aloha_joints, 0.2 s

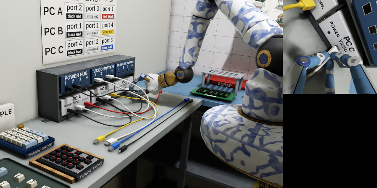R joints 32 50 10 123 -27 -53 56, 615 -130 33, 89 5 -45, 27 -85 45, 6, tips 0 -12 148, 9 5 147, -10 6 148. Torso joints 511. Base. Camera -35 862 383, 50 -82 -29, -84 -54 6
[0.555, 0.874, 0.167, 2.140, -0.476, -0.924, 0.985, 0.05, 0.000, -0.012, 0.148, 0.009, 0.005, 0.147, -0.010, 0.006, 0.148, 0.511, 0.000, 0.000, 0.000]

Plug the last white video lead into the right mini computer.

[0.555, 0.875, 0.167, 2.139, -0.476, -0.923, 0.985, 0.00, 0.000, -0.005, 0.145, 0.005, 0.002, 0.144, -0.001, 0.001, 0.144, 0.511, 0.000, 0.000, 0.000]
